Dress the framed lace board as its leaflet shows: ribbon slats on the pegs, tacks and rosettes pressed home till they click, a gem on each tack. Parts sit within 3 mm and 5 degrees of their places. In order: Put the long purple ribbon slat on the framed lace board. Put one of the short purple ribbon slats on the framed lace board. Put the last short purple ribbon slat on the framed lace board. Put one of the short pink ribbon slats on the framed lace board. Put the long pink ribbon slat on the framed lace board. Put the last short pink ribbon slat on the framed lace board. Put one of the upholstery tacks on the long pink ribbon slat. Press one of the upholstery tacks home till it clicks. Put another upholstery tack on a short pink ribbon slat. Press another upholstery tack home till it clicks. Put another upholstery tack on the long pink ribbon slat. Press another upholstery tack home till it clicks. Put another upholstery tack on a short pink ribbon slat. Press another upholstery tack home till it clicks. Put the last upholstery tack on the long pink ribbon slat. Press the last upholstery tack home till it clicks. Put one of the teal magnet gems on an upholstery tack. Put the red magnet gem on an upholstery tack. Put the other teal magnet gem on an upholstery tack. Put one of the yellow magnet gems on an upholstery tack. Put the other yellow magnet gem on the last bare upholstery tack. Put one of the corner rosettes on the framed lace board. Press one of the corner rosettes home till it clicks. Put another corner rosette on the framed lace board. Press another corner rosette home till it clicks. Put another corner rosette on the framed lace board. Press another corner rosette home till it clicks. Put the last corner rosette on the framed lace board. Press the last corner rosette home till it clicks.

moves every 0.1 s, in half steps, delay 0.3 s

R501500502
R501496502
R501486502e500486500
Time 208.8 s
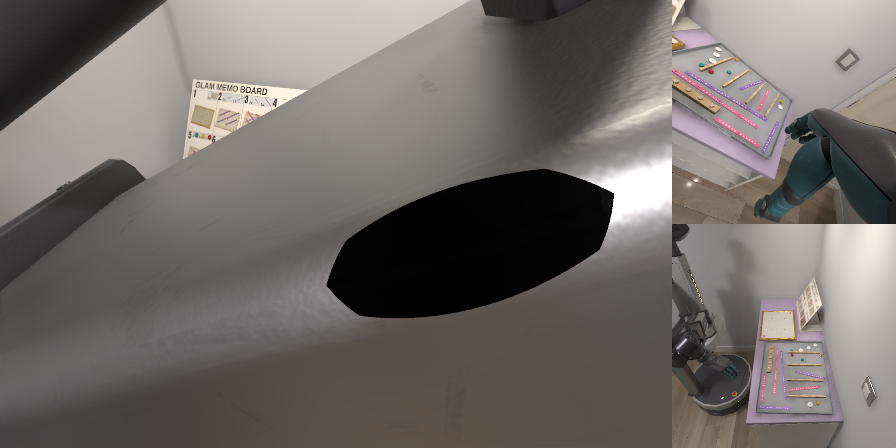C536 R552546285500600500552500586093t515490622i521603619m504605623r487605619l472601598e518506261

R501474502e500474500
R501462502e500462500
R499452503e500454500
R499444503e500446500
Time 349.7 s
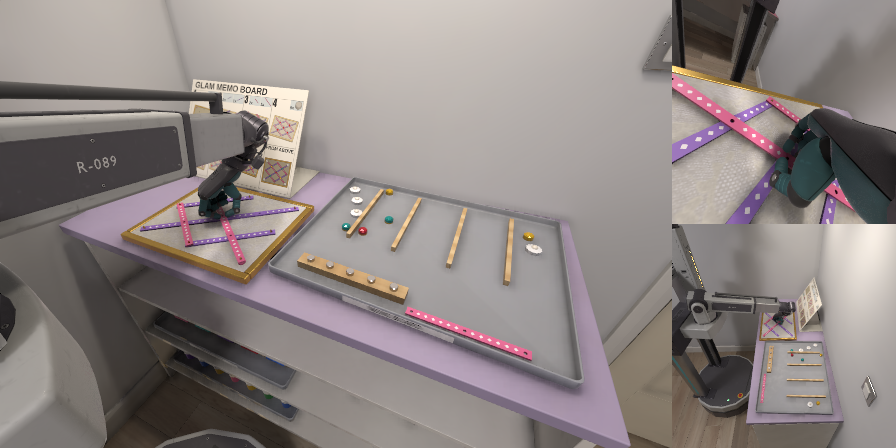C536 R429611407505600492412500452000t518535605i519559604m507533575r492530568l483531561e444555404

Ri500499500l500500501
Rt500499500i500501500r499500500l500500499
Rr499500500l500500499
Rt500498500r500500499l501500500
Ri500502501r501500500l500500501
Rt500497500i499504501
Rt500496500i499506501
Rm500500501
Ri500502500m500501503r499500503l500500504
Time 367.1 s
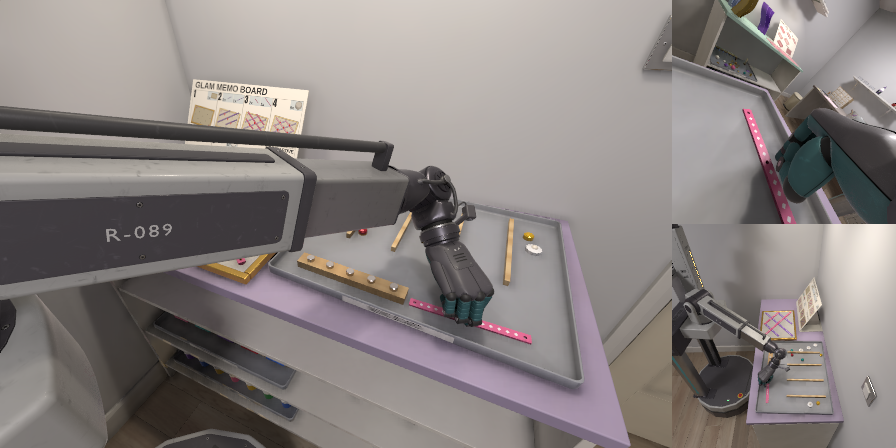C536 R554609330507597478531477408000t522545580i518550619m506537588r492532578l481532571e519559352

hold
hold
hold
hold
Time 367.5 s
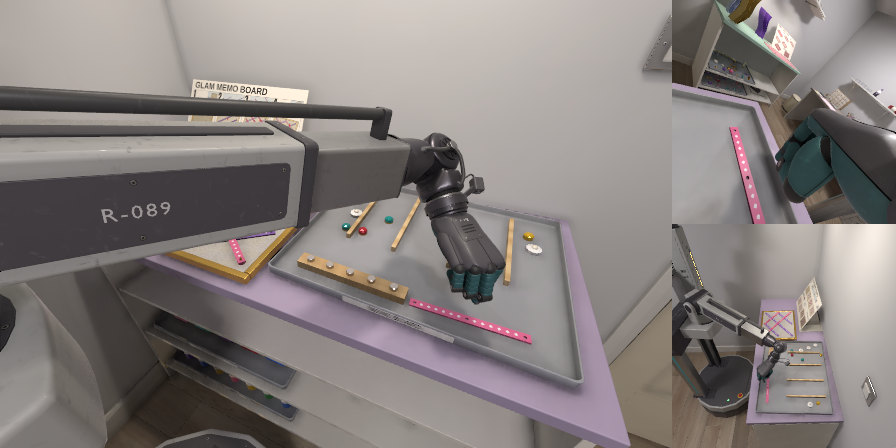C536 R554596330507597478531477408000t522545580i518550619m506537588r492532578l481532571e518548351

Rt499500506i498508502
Rt497491525i497525504
R500500500t495466540i497542502
Rt494449535i499544497l501500500
Ri500531495
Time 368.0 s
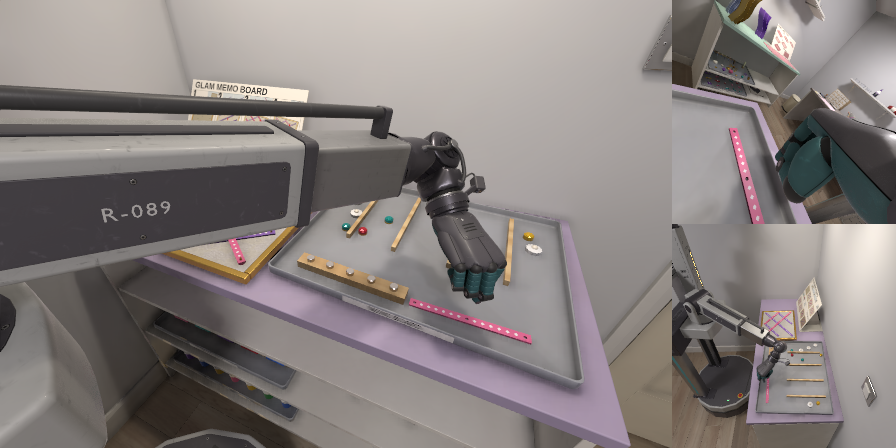C536 R554596330507597478531477408000t522545581i518551620m506537588r492532578l481532571e519548351

R501500502t498472503i501515496
hold
Rl501501500
R501502502502502499500t500501500i500499501
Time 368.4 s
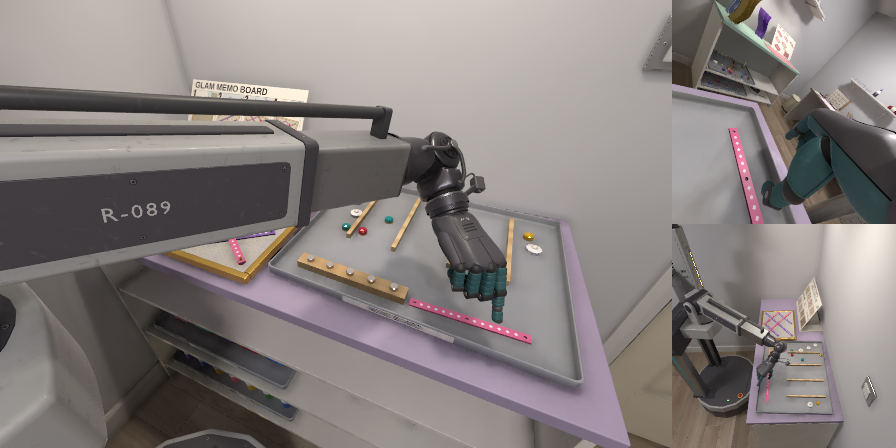C536 R554596330507597478531477408051t516501623i515599620m507536587r492532578l481532571e518548351

R503504501504510499500t500506500i499495502
R505508502506518498500t500509500i499492502
R506512504510526499500t500511500i500491503
R506514504512532498500t500510497i500491501
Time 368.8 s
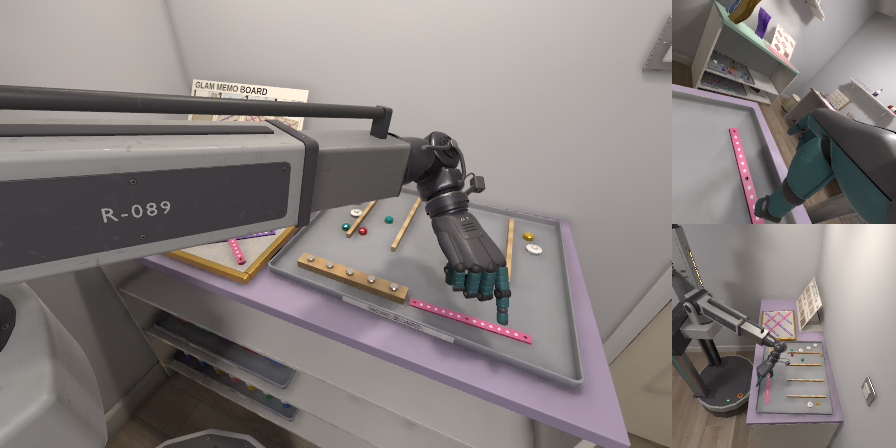C536 R554596330507597478531477408064t515491622i516603618m507536587r492532578l482532571e518548351

R508514506512536498500t500511490i500492497
R508512506510534499500t500510487i500491491
R505508502506520500500t501509488i501491487
Rt501509492i501490487
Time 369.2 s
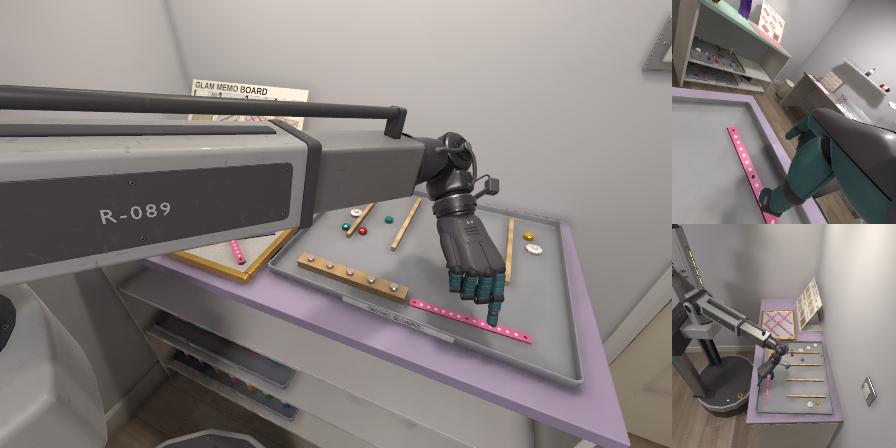C536 R554598331506599484514483402047t515503622i515593621m507536587r492532578l482532571e524548352

Rt501509495i501490492
R501500502t501510496i501490496
Rt501510498i501490499
Rt501504499i501494500
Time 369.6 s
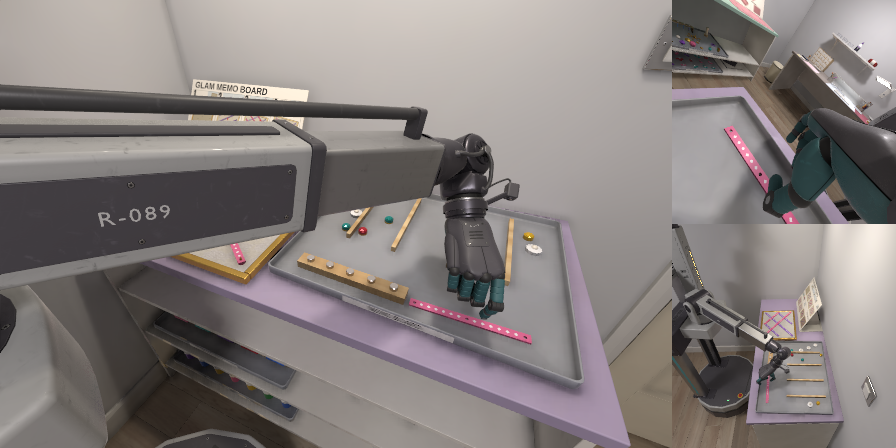C536 R555600332504599488498488401028t516516608i516581609m507536587r492532578l482532571e530548352

Rt501503500i501495500
hold
Rt500501500
Rt499498499i500498499
